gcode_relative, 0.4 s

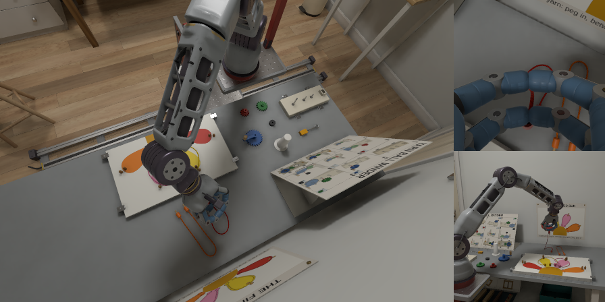R 865 -376 178, 48 29 -83, 51 -86 0, 0, tips 18 -5 131, 18 5 132, -18 6 132, -18 -7 132. Base. Camera 891 -418 790, -27 22 -94, 42 90 9

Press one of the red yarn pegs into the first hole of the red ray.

G91 G1 X-0.6 Y-0.4 Z35.5 A1.4 B-2.4 C0.9 S0.0
